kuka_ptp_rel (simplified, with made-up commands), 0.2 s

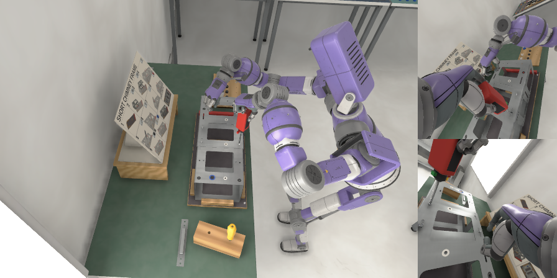R joints 81 30 -19 92 72 -85 -26, 594 -139 221, 17 19 -97, 51 82 25, 7, tips 17 31 107, 18 62 108, 7 44 74, -10 40 66. L joints 140 35 -81 111 90 -73 41, 467 -2 340, 2 -1 -100, -76 65 -2, 35, tips 15 -21 124, 23 -72 125, 6 -72 125, -10 -43 55. Torso joints 402. Base. Camera 594 815 1211, 1 -62 -78, -100 -4 3

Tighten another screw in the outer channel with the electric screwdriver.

R: GRIP(7.6)
L: PTP_REL {A1 -0.04, A2 -0.07, A3 -0.03, A4 0.01, A5 -0.08, A6 0.03, A7 0.07}
L: GRIP(20.0)
